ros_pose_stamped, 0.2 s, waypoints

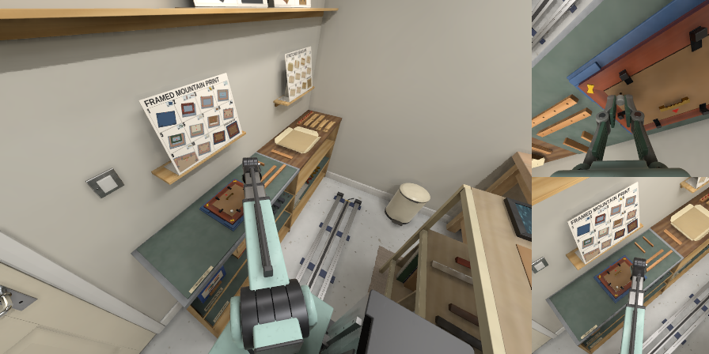R 488 -461 70, 18 -10 -98, 50 86 0, 13. Base. Head -56 42. Camera 1 100 841, 41 -62 -67, -83 -55 0
pose: {position: {x: 0.4879, y: -0.4614, z: 0.0697}, orientation: {x: 0.259, y: 0.960, z: -0.027, w: 0.102}}
gripper: {position: 0.0132}
base: {forward: 0.0000, left: 0.0000, turn_left: 0.000}
head: {pan: -0.985, tilt: 0.734}

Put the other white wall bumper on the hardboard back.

pose: {position: {x: 0.4845, y: -0.4589, z: 0.0651}, orientation: {x: 0.259, y: 0.960, z: -0.027, w: 0.101}}
gripper: {position: 0.0002}
base: {forward: 0.0000, left: 0.0001, turn_left: 0.000}
